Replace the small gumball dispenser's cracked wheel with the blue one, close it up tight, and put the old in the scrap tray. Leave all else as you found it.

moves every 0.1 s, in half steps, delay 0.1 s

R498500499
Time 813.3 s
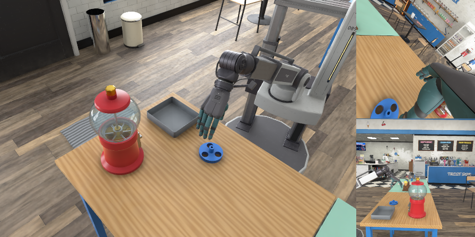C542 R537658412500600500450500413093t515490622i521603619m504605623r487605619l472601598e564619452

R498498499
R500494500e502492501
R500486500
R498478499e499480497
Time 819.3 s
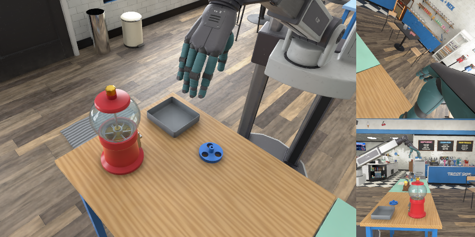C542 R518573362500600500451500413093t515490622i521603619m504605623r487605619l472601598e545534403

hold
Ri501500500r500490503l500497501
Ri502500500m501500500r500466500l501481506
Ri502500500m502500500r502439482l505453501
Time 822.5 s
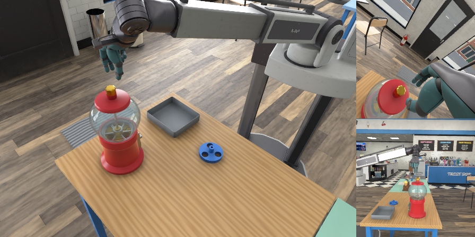C542 R455605414500600500438500578039t515521622i523574623m506575623r491531578l482532570e496560406

hold
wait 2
R499498497
hold
hold
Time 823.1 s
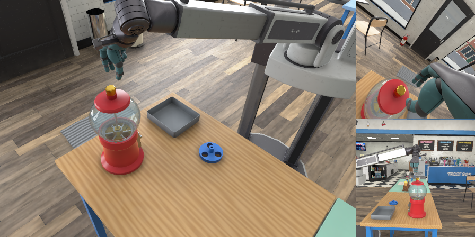C542 R455605414500600500438500578040t515520622i523574623m506575623r491531578l482532570e496560406

R489520498500496500500
R481542497500492500500
R479550498500490500500
R484550499500488500500t500502500i500498500m500499500
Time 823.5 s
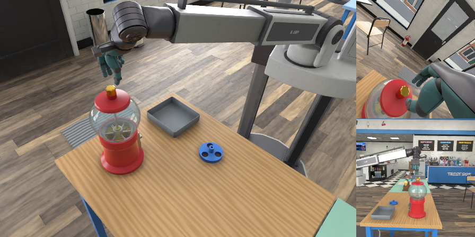C542 R452610413500600500435500576040t515520622i523575623m506575623r491531578l482532570e495564406

R491546499500490500500t500506499i500497500m500498500
R497540498500492500500t502523493i499488498m500489497r500499497l501500498
R499522497t500501500i500499500m500498500r500500499l501500500
hold
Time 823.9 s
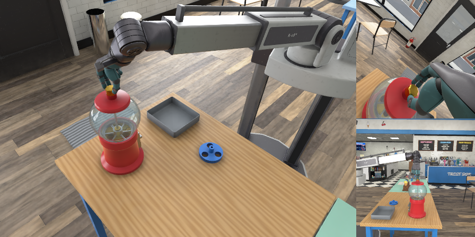C542 R451620413500600500430500571025t515528620i523568622m506568621r491531577l482532569e494573408

Rt500493502i501505501r500500501
Rt500498501i501500500m500500501
Rt500504500i500495500m500496500
Rt500506500i500493500
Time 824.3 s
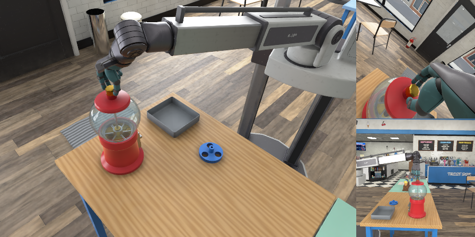C542 R450620413500600500430500571033t515523622i524571623m506571623r491531578l482532570e494574408

Rt500505500m500495500
Rt500501500i500499500m501500500
Rt503523491i498488497m500490496r500499497l500500499
Rt506543476i497476492m499479490r500499496l501499497
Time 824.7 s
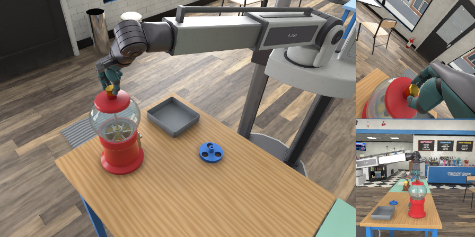C542 R450620413500600500430500571024t515528622i524566623m507566622r491531578l482532570e494574408

Rt510552461i496468486m498472484r500499496l502499496
Rt510551462r500499496l502500496
Rt510551463i495468486m498473485r500499496l502500496
Rt510546469i496470488m499476487r500499496l501499496
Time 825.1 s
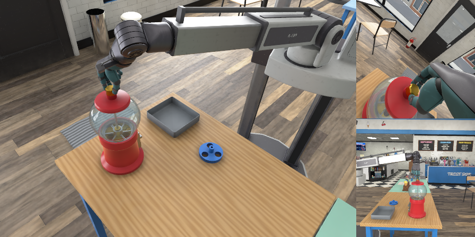C542 R451620413500600500430500571019t512531621i523565623m506564622r491530574l483531564e494574408

Rt510541476i497475491m499479490r500499496l501499496
Rt509535482i497479494m499484493r500499496l500499496
Rt508527488i497484495m500488495r500499496l501500496
R498500499500492500500t506519493i498488497m499492497r500499496l500500496
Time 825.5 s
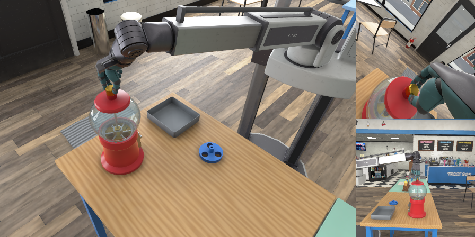C542 R451620413500600500430500571020t513530621i524566623m506564622r492529569l484530559e494574408

R498500499500482500500t505511497i499492498m500496499r500500496l500500497
R499500497500470500500t504507498i499494499m500499500r500500496
R499500497500458500500t502506498i499495499m500500501l500501500
R501500496500444500500t502512496i499491498m500497499r500501498l500501503
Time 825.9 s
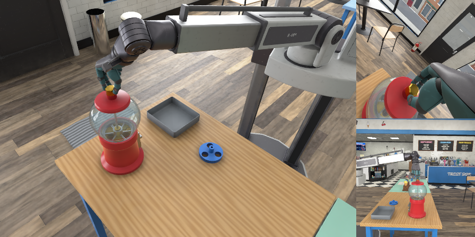C542 R451620414500600500419500558022t516528622i524567623m506564622r492528566l483530556e496574411

R502500497500434500500t503523491i498485496m500491496r500501500l500501504
R502500497497422501500t505535483i497477493m500483492
R502498497497412501500t507542475i496471490m499479489r500501498l501500501
R501498498500410500500t507542475m499478489r500500497
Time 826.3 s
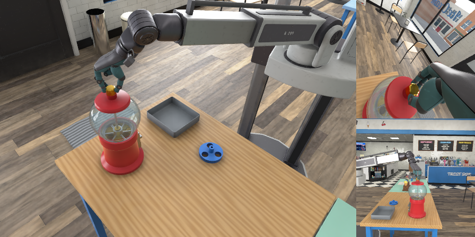C542 R451620414500600500400500500019t515531621i524567623m504563622r492529566l483531558e501574427

R501498498500412500500t507540477m501480490l501500499
R502498497497414501500t505536481i496475492m504487493
R503498495498412499500t503529486i496479494m502489495r500500497
R503500495500412500500t501521492i497484496m500492497
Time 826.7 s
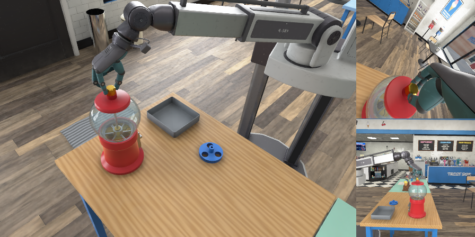C542 R450620414500600500421500438019t516531621i524567623m505563622r492529565l483531557e494574441

R503498495498418499500t501513496i499489498m501495499r500500498l501500500
R503498495499436497500t501505498i500496499m500498499r499500500l500500501
R503500495501458498500t501501500i500501500m500499499r500500501l500500501
R505500496500480500500t501501499m500500499
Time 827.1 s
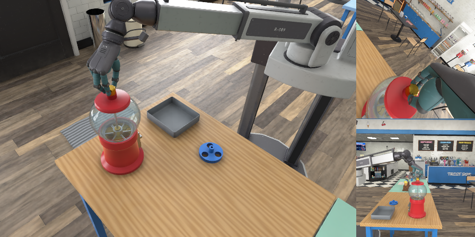C542 R450620413499600500459500409023t515528622i524567623m505565622r492529565l483531557e483573446

Rt501501499i500501500
Rt501501499i500501500m500500499
R501500498499500497500t501499500i500503500m500502500
Rt501494500i499506500m500506500r500500503l500500503
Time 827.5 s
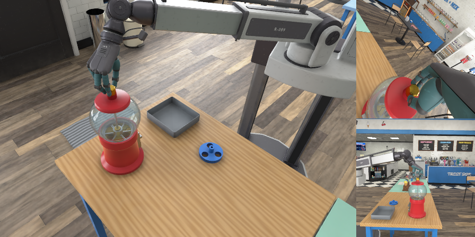C542 R450620413500600499461499408026t515527621i524569623m505567622r492529565l483531557e482574447

R501500498t501493500m500509500r499500503l500500504
Rt500495500i500502499r499502509l500501509
Rt499499501i500499500m501503501l500500505
R501500498502510501500m501499501r500502506
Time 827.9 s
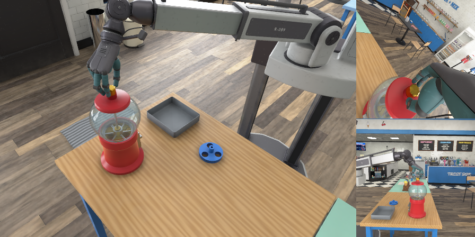C542 R450620413500600499461499408038t516521622i524573623m506575622r492530574l483531564e482574447

R503500499502526501500i500499500m501497500r500501503l500500505
R503500499501552498500t500501500m500498500r500501503l500501506
R503502499501582498500
R503500499500604500500
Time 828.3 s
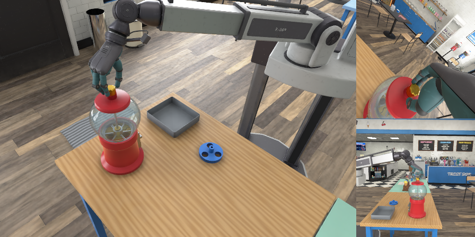C542 R451620414501600500429501429036t515522622i524572623m506573623r492532578l482532569e491574443

R502498497501610503500
R501498496502610501500l500501501
R499500494502610501500
R498500496502612501500
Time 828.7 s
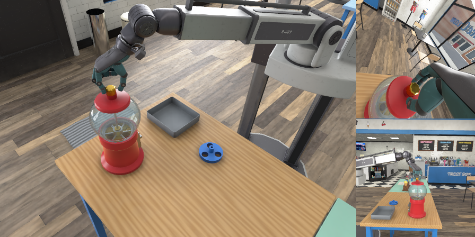C542 R451620414501600499400501494036t515522622i524573623m506573623r492532578l482532570e500574431

R496498495502612501500
R495498497502596501500t500504500i500497500m500497500
R496500499504568501500t500505500i500495500m500495500
R497500501503538499500t500505500m500495500
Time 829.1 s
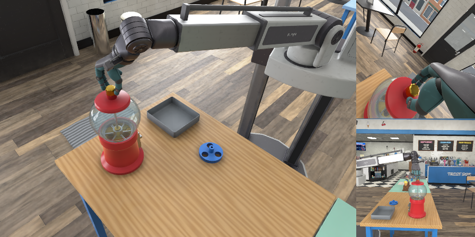C542 R450620413499600499423500563032t515524622i524571623m506571623r492532578l482532570e497574412

R501500498501516498500t500500499i500495500m500495500
Rt501515496i499494499m500494498r500499498l500500499
Rt504534485i498484495m499485493r500499496l501499497
R501500498500490500500t506542477i497479493m499481490l501499496
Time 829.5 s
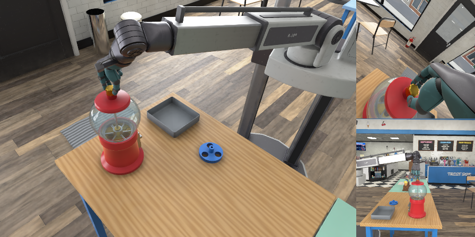C542 R451620413500600500431500572023t515528622i524566623m506566622r492531577l482532569e494574408

R502498497500474500500i497479493r500499496l502499496
R504498498500450500500t505541477i497477492m499479490r500499496l502499496
R503498499500422500500t504539478r500499496l501499496
R504498501500402500500t504537480i497477493m500480491r500499496l501499496
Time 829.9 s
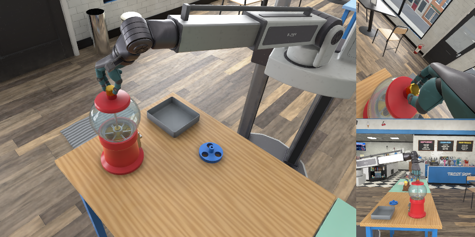C542 R451620413501600500409500542019t516531621i525566623m502563621r492530573l484531563e499574416

R503498502500396500500t503533483i496481494m503485493r500499496l501499496
R502498501499396502500t502526488i496484495m504489495r500499496
R502498501499396502500t500518493i497487497m504493497r500499496l500500498
R502498501498396499500t499511496i498490498m503495498r500499496
